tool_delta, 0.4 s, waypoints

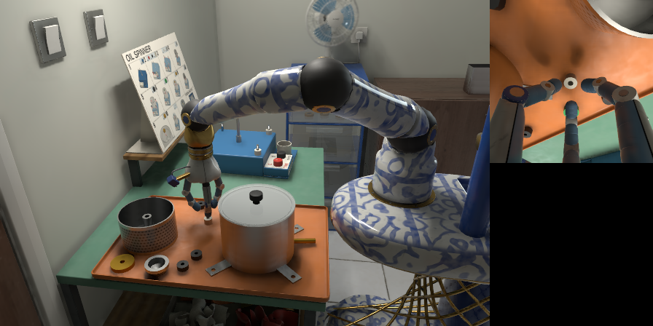R -121 540 845, 0 100 0, -26 0 97, 30, tips 0 -23 147, 20 12 147, -20 12 147. Base. Camera 594, -2 44 90, 100 4 0

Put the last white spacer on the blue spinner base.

R498501522500500500499t500501500i499500500m502499500 B500500500
